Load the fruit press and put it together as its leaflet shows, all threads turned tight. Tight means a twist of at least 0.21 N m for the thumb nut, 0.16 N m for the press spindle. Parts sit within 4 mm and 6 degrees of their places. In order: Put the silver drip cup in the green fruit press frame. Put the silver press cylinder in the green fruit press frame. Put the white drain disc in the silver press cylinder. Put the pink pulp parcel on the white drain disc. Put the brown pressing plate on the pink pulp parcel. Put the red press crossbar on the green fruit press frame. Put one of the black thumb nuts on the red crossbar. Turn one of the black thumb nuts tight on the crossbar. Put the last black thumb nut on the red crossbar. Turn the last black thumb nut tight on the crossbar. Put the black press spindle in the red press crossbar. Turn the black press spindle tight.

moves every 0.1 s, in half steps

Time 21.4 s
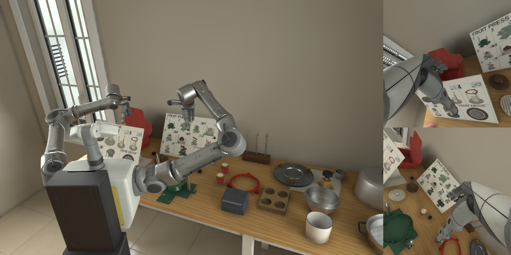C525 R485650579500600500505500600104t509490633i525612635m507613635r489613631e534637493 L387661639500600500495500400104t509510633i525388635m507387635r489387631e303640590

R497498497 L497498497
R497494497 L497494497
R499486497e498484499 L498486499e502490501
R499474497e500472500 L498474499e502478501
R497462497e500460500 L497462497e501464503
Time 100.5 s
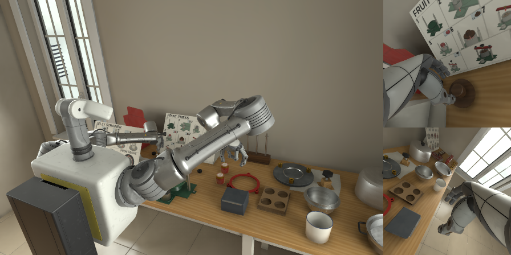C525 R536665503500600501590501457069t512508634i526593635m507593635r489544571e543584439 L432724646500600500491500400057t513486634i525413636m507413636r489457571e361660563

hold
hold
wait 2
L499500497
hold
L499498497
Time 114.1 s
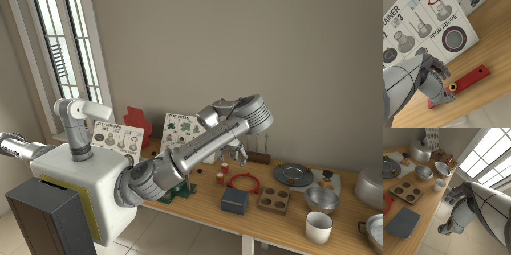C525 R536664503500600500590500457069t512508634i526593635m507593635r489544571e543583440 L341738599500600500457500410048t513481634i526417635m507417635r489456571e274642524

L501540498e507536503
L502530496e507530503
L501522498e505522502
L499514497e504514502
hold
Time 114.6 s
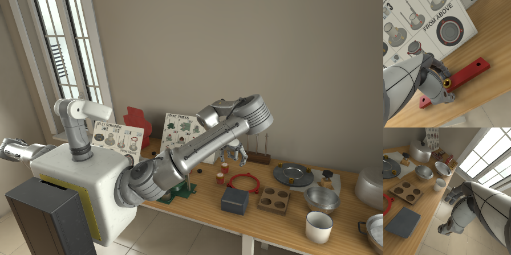C525 R536665503500600500590500457069t512508634i526593635m507593635r489544571e543583440 L341746599500600500457500410048t513481634i526417635m507417635r489456571e275648524

hold
Lt500499500i500502500m500502500
Lt501495500i500505500m500505500
Lt501492500i500509500m500509500
Lt502490500i500511500m500511500
Lt502490500i500511500m500511500
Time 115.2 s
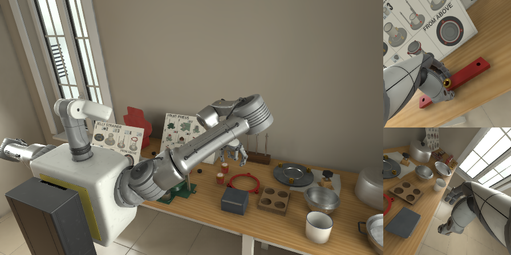C525 R536664503500600500590500457069t512508634i526593635m507593635r489544571e543583440 L341746599500600500457500410036t514476634i526424636m507424635r489456571e275648524

Lt501491500i500505500m500505500
Lt500495499i499503499m499503499
Lt501482495i498509497m499508496r500500497
Lt503471489i497515495m499515493
Lt503468488i498517495m499516493r500500497
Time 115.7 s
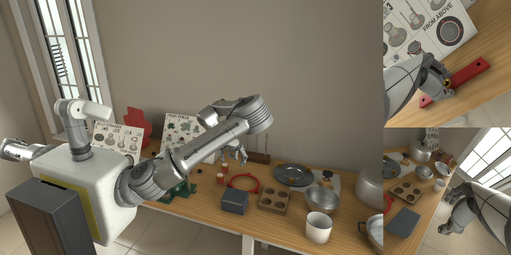C525 R536665503500600500590500457069t512508634i526593635m507593635r489544571e543583440 L341746599500600500457500410026t515471634i525428635m507429635r489456569e275648524

Lt503467487i498519494m499518492r500500497
Lt503467488m499518493r500500497
Lt503467488r500500497
Lt503467488r500500497
Lt503467487r500499497
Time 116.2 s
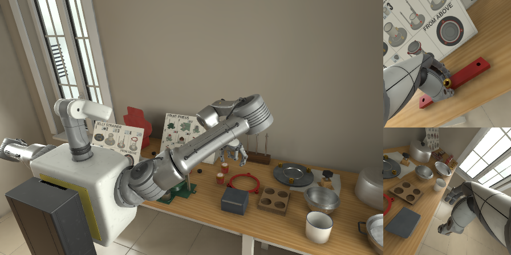C525 R536664503500600500590500457069t512508634i526593635m507593635r489544571e543583440 L341746599500600500457500410026t515471634i526429635m506429635r489456564e275648524

L502494496t503467487r500499497
L502478496t503467487r500499497
L505454498t503467487r500499498
L520426494t503467487
L542410486t503467487r500498499
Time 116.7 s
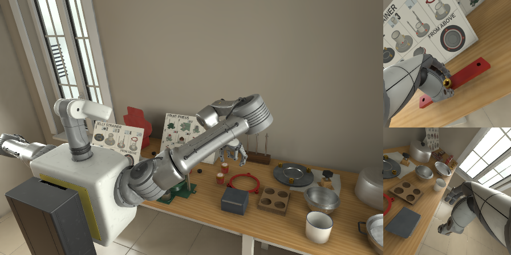C525 R536664503500600500590500457069t512508634i526593635m507593635r489544571e543583440 L343736598500600500457500410026t515471634i526429635m506429636r489455561e275642525

L566406480t503467487
L581408476t503467487
L589412474t503467487
L590412475t503467487
L590412475t503467487e529490537
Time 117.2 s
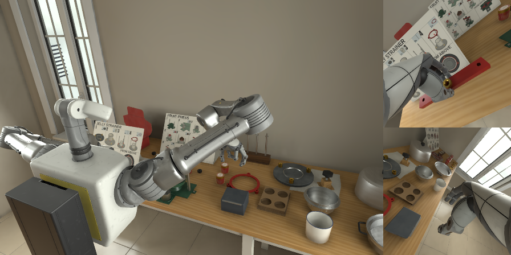C525 R536665503500600500590500457069t512508634i526593635m507593635r489544571e543583440 L364714593500600500457500410026t515471634i526429635m506429636r489453560e278635529

L590412475t503467487e533496539
L590414475t502467487e537500543
L593416474t502467487e546506549
L597424471t502467487e558518557
L603426472t502467487e572522564
